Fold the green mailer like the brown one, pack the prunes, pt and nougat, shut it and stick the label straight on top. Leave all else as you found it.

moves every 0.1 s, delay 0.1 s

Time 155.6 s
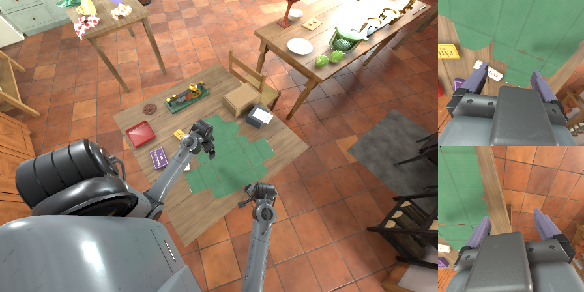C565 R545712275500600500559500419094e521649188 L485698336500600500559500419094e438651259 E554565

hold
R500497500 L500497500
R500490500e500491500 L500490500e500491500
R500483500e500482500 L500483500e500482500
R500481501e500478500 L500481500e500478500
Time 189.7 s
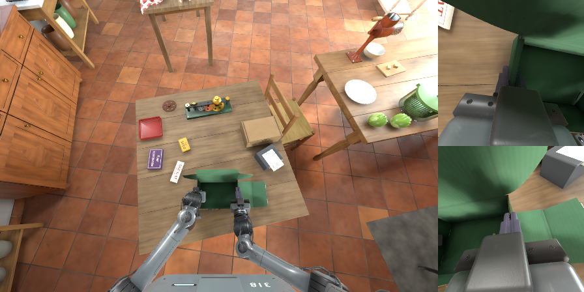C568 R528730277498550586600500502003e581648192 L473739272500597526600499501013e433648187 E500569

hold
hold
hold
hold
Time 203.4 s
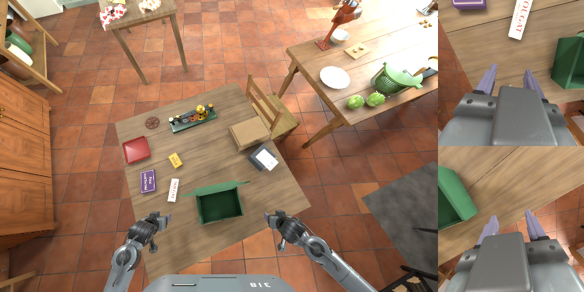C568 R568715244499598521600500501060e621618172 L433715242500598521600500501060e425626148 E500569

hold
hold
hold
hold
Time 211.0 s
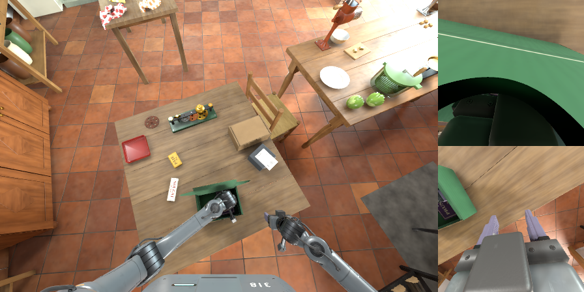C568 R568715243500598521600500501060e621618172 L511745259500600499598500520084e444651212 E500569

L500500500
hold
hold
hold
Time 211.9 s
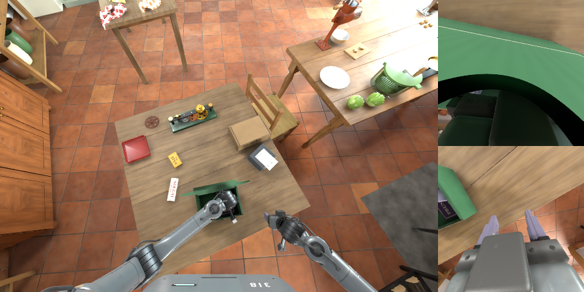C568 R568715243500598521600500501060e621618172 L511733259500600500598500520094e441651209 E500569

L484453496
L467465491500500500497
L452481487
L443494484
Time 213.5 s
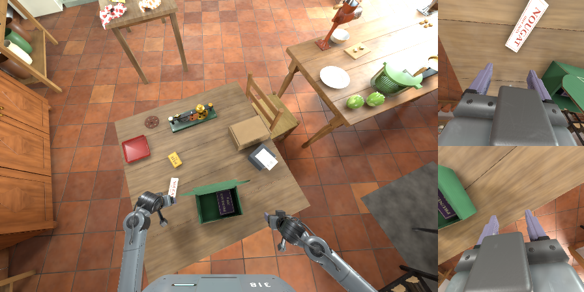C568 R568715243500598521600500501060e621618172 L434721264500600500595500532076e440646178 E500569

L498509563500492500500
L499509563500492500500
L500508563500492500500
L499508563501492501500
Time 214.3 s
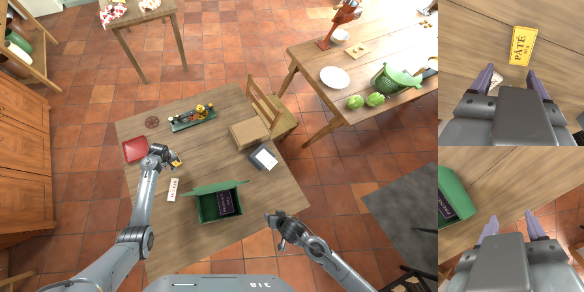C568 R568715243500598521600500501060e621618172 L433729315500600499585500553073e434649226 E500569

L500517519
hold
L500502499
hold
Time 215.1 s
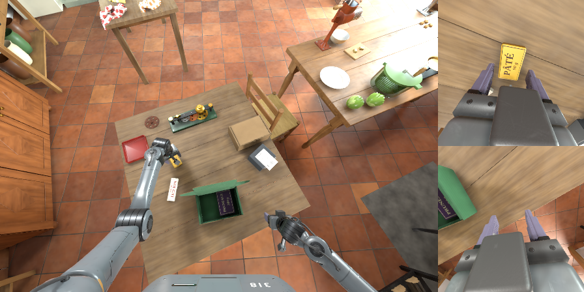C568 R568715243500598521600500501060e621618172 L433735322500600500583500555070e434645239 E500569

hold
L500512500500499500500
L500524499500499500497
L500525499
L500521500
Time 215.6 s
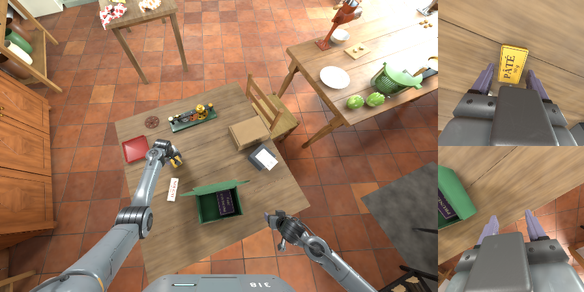C568 R568715243500598521600500501060e621618172 L433741322500600500583500556070e434643243 E500569

L500512501
L501503500500500500500
L501500500500500500497
hold
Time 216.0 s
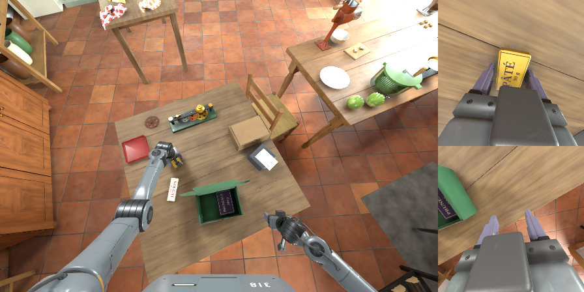C568 R568715243500598521600500501060e621618172 L433745322500600500583500556067e434641246 E500569

L500500500500500500497
hold
L500500500500500500497
hold
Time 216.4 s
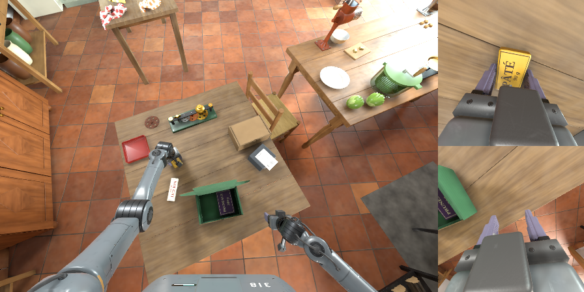C568 R568715243500598521600500501060e621618172 L433746322500600500583500556058e434641246 E500569

L500500500500500500497
hold
L500500500500500500497
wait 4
L499488499
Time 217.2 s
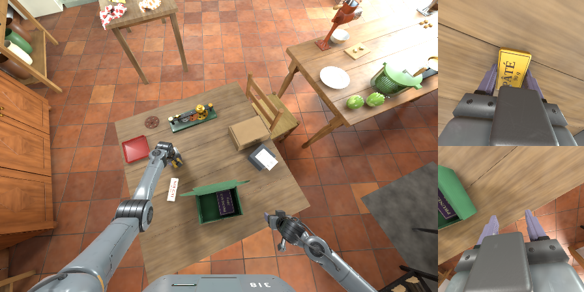C568 R568715243500598521600500501060e621618172 L433746322500600500583500556056e434641246 E500569

L500475497
L500469484500502500500
L501469468500504500500
L501476451499506500500
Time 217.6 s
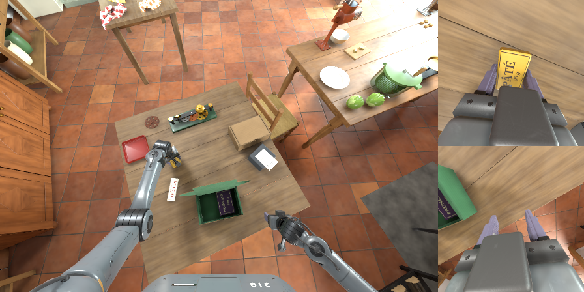C568 R568715244500598521600500501060e621618172 L433735317500600500584500554056e434648230 E500569

L501484443499508500500
L501488440500508500500
L502489440500508500500
L502489440499508500500
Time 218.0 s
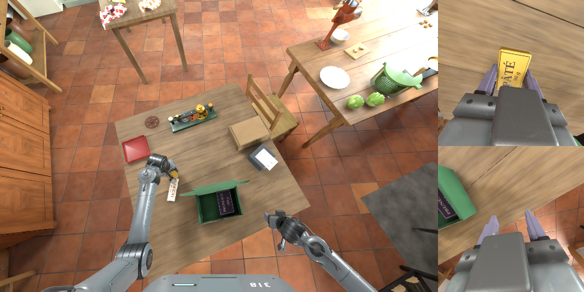C568 R568715243500598521600500501060e620618172 L434727293500600500589500545056e436651202 E500569

L501489441499508500500
L501489441500508500500
L502489441500508500500
L503489442500508500500e499480448
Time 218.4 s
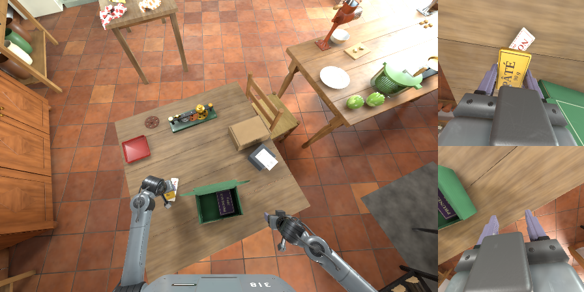C568 R568715243500598521600500501060e620618172 L434723270500600500594500535056e438648183 E500569

L507489445499508500500e492477451
L520491456499507500500e477477462
L535493469500506499500
L545496488
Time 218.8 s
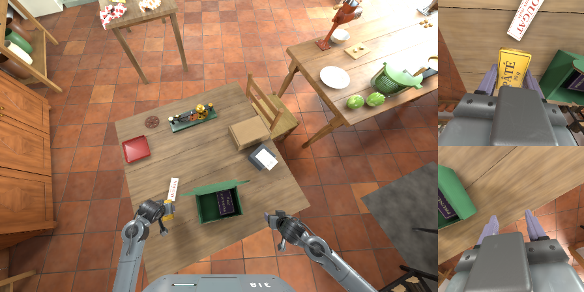C569 R568715243500598521600500501060e620618172 L441718245500600500598500522056e428636160 E500569

L550499502
L551501511
L550502513
L550502514
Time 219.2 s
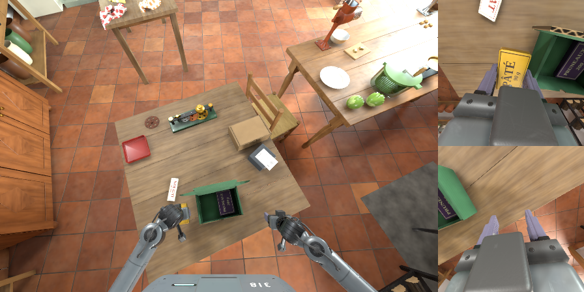C568 R568715243500598521600500501060e621618172 L462718246500600500598500521056e417640174 E500569

L550501514
L551500514
L547500513
L528500508500501500500
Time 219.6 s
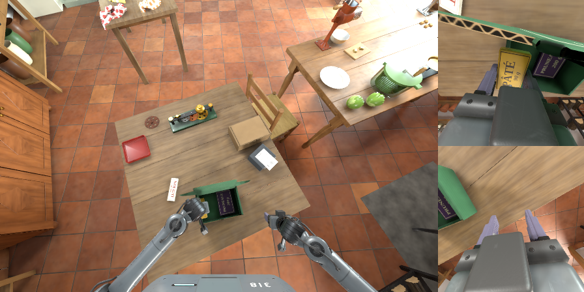C568 R568715243500598521600500501060e621618172 L484718252500600500598500521056e422647190 E500569

L510500503
hold
hold
L499511502500499499500
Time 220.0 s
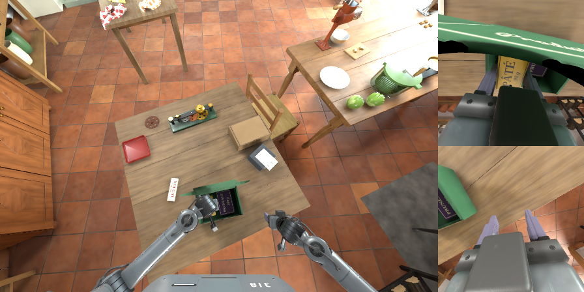C568 R568715243500598521600500501060e621618172 L489718253500600500598500520056e424648192 E500569

L499524504
L499534503
L500540502
L500541501e505503514
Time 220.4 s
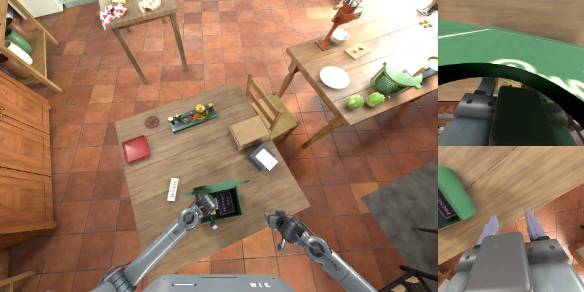C568 R568715243500598521600500501060e621618172 L489728254500600500598500521056e425649194 E500569

L500536500e505503514
L499524500
L500514499500500500510
L500506500
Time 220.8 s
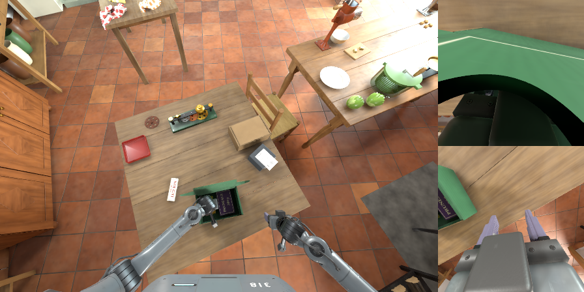C568 R568715243500598521600500501060e621618172 L488743254500600500598500521056e428650199 E500569

hold
hold
hold
hold
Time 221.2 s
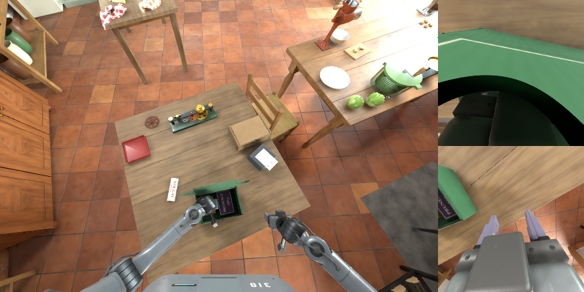C568 R568715243500598521600500501060e621618172 L488745254500600500598500521066e428650200 E500569

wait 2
L500487500
L500473500
L500460500
L499452499
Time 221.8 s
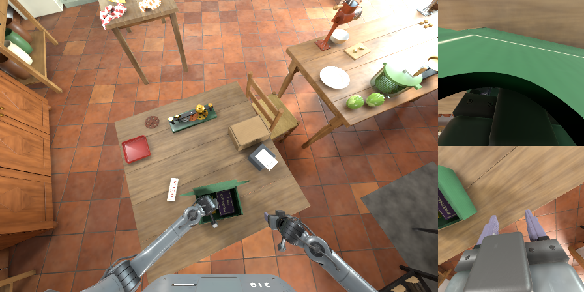C568 R568715243500598521600500501060e621618172 L488739254500600500598500521066e427649198 E500569

L489453496
L477461493499500500497
L462478489
L450493485
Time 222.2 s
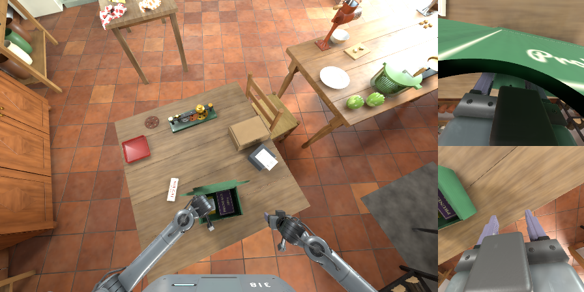C568 R568715243499598521600500501060e621618172 L484719253501600500598499521066e423647188 E500569

L443499482
L444499483501500500496
L445500485
L445501489500501501500
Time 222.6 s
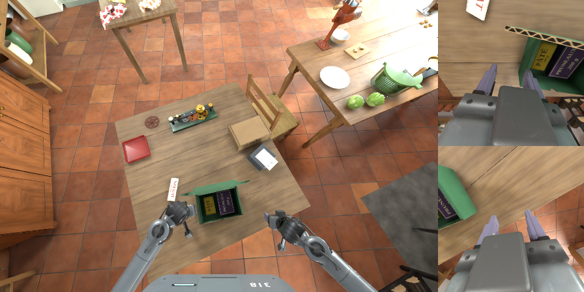C568 R568715243499598521600500501060e621618172 L458717245501600500598499521059e422637164 E500569

L448505502500504501500e530499489
L454510520500507501500
L469514538500510501500
L485517549500511500500
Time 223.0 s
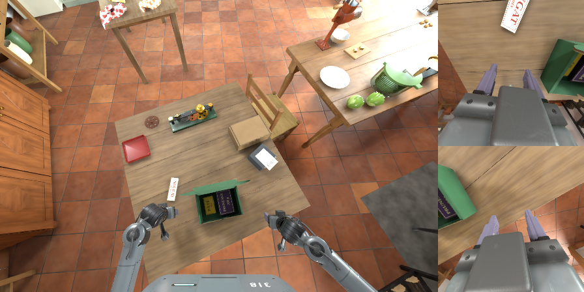C568 R568715243500598521600500501060e621618172 L436720249501600500599499513059e434641168 E500569

L494518555500511500500
L497519554500511501500
L498524544500509501500
L498528530500507500500
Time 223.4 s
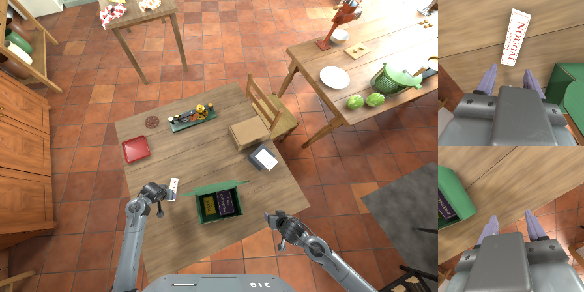C568 R568715243500598521600500501060e621618172 L434729272500600500600500496059e429649191 E500569

L499519515
hold
hold
L501500499
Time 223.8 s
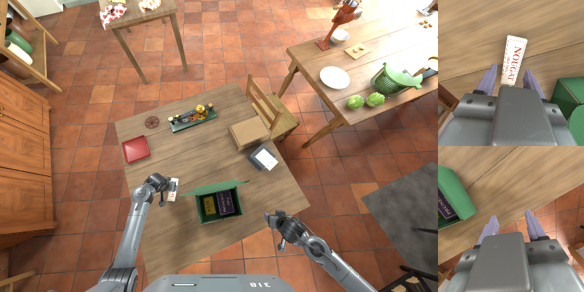C568 R568715243500598521600500501060e621618172 L433735278500600499600500492059e426649196 E500569

L501502500
L501511500
L501519500501500501497
L500522500
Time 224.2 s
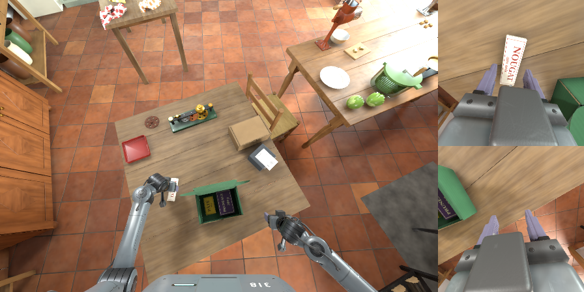C568 R568715243500598521600500501060e621618172 L434739278500600500600500492059e424649198 E500569

L500520500
L500512500500500500497
hold
L501500499500500500497
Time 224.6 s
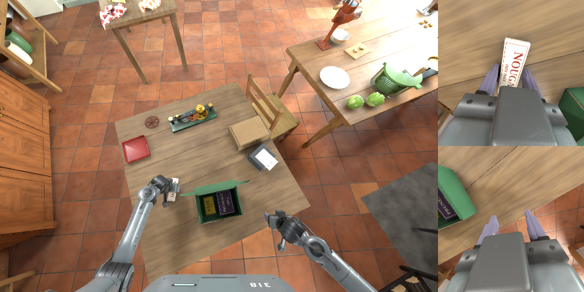C568 R568715243500598521600500501060e621618172 L434746278499600500600501492053e423649200 E500569

hold
L500500500500500500497
hold
L500500500500500500497
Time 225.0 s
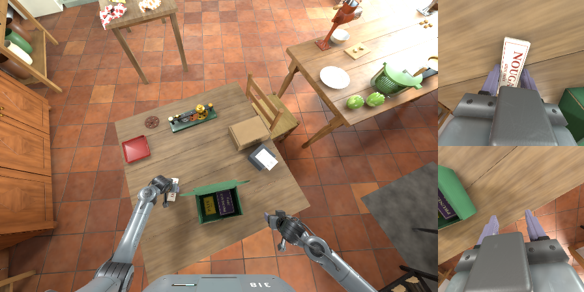C568 R568715243500598521600500501060e621618172 L434746278499600500600501492047e423649200 E500569

L500500500
L500500500500500500497
hold
L500500500500500500497
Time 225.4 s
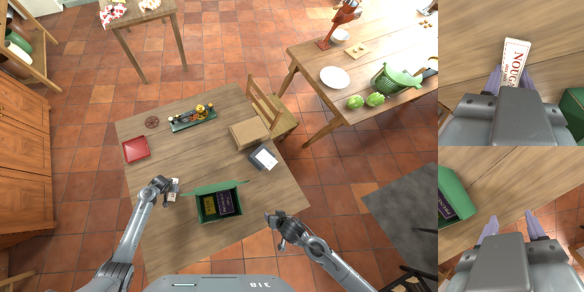C568 R568715243500598521600500501060e621618172 L434746278499600500600501492041e423649200 E500569

hold
L500500500500500500497
hold
L500500500500500500497
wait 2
L501488500
L501476498
L501467487500497499500
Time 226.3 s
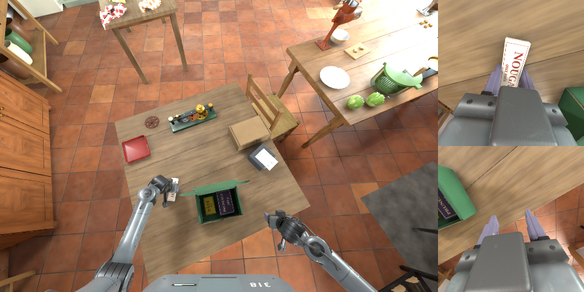C568 R568715243500598521600500501060e621618172 L434744278499600500600501492041e423649199 E500569

L500463473500494499500
L501467457500492500500
L501474449499490501500
L503478446499488500500
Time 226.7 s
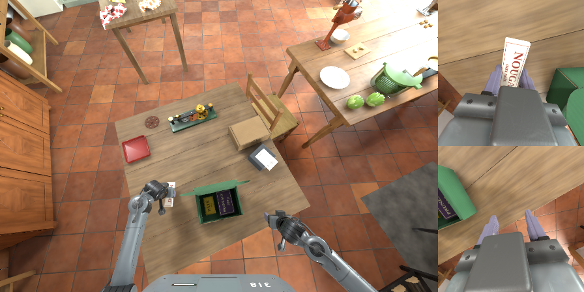C568 R568715243500598521600500501060e621618172 L435727264500600500600500501041e431645177 E500569

L509479449500488500500
L522481460500490500500
L534485473500493500500
L544492490500496500500
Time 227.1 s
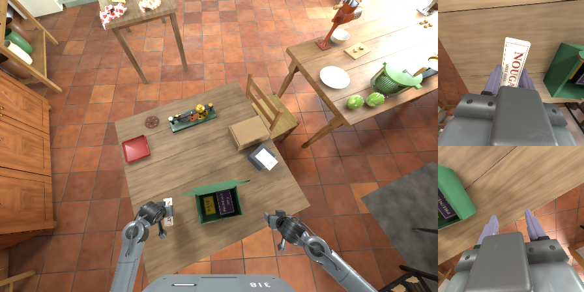C569 R568715243500598521600500501060e621618172 L441718244500600500598500517041e427635160 E500569

L548497502500498500500
L549500510
L550501512
L550501513
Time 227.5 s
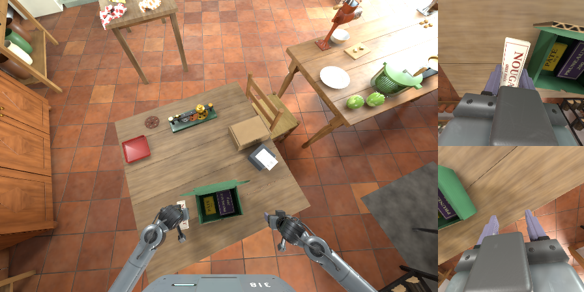C568 R568715243500598521600500501060e621618172 L462717245499600501598501520041e415640173 E500569

L549501513
L549500512
L549500512
L549500513
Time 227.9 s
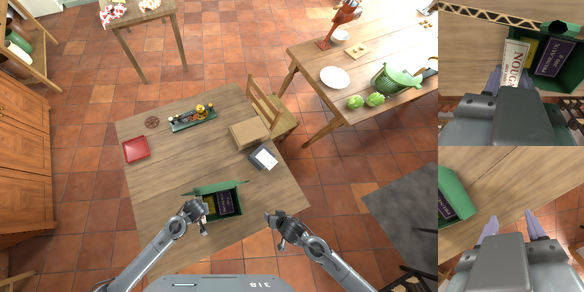C568 R568715243500598521600500501060e621618172 L481718250499600501598500520041e419646186 E500569

L549501513
L549501512
L545500511
L528499507
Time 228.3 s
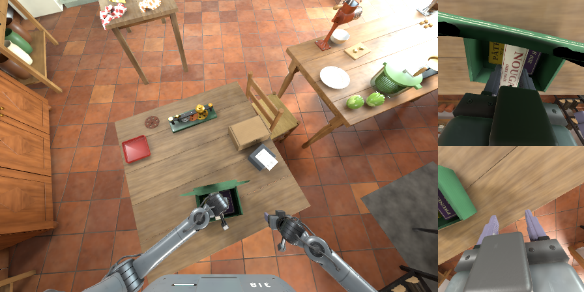C568 R568715243500598521600500501060e621618172 L502718255499600500598500520041e431650201 E500569

hold
L499500500
hold
L500502500
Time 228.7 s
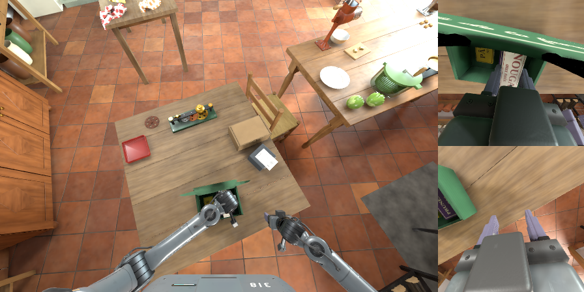C568 R568715243500598521600500501060e621618172 L509718257500600500598500520041e437651205 E500569

L500512501
L499524503499500500500
L500534503
L500538501e506500509
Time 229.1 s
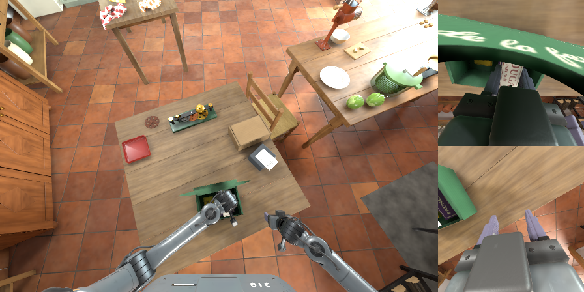C568 R568715243500598521600500501060e621618172 L509726258500600499598500520041e439651206 E500569

L499529500
L499517501
L500511500
L501509500500499499513
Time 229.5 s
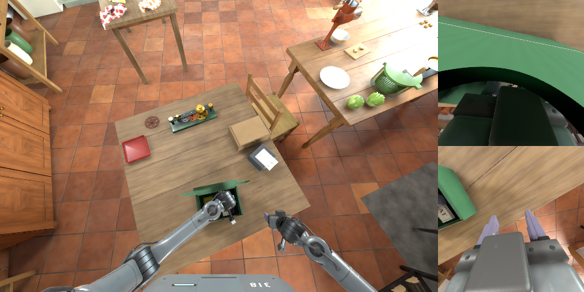C568 R568715243500598521600500501060e621618172 L509737258500600499598500520041e441651209 E500569

L500505500
L500501500500500500500
hold
hold
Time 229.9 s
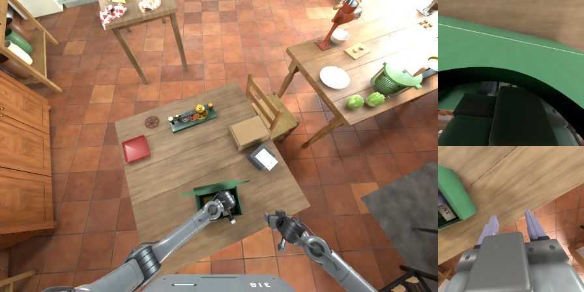C568 R568715243500598521600500501060e621618172 L509739258500600499598500521054e441651209 E500569

L500500500
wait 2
L500486500
L500469500
L500454500
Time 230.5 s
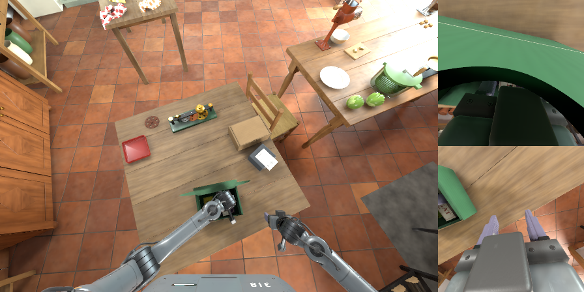C568 R568715243500598521600500501060e621618172 L510732258500600500598500521054e440651207 E500569

L499448500
L500465500
L500488499
hold
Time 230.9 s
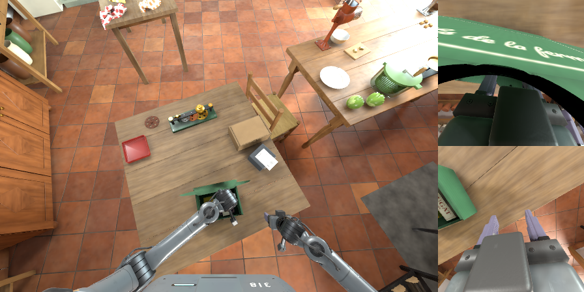C568 R568715243500598521600500501060e621618172 L509718258501600500598500521054e437651205 E500569

hold
B499499501
B497495511
B492489528
B488482545
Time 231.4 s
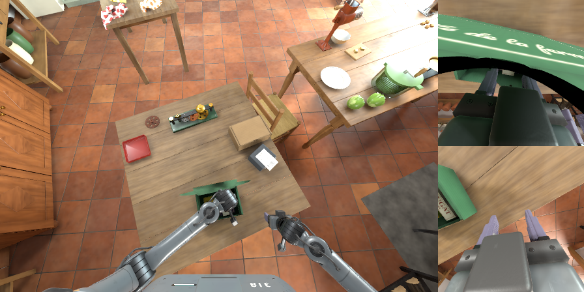C568 R568715243500598521600500501060e621618172 L509718258500600500598500521054e438651205 E500569

B485477554
B485477553
B488482543
B493490526
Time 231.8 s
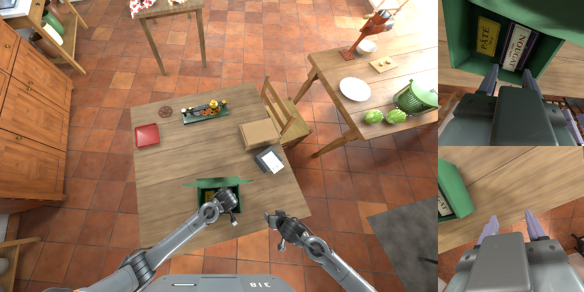C569 R568715243500598521600500501060e622618173 L510718258500600499598500521054e438651203 E500569

L498500502
hold
hold
hold
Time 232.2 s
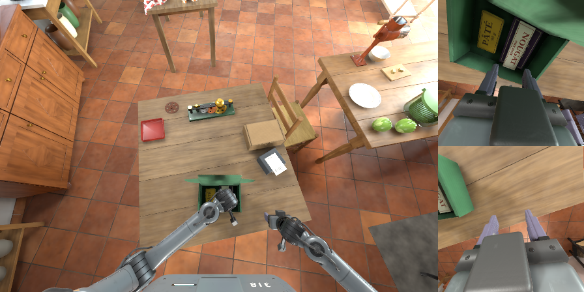C568 R568715243500598521600500501060e621618172 L509718258500600500598500521054e437651205 E500569

hold
hold
R498495507503494503500 L486497500503507498500
R496490514507488507496 L471493499506514496500
R492485520510482511500 L455490498508520495500
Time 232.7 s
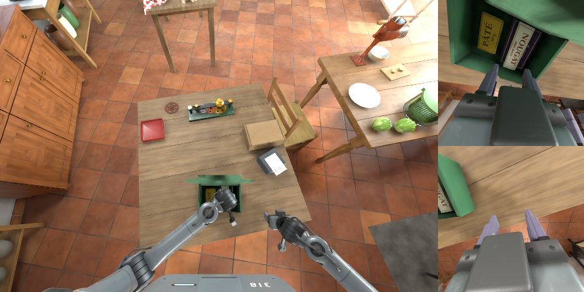C568 R567713246495597524600503507060e623616173 L505717258502600502599497513054e430650201 E500569

R491481524512477513493 L446488498510525494497
R491479527514475513500 L442486498511528493500
R490478526514475514500 L442486498511528493500e473478449
R491478525514476514497 L443486498511528493500e477478460
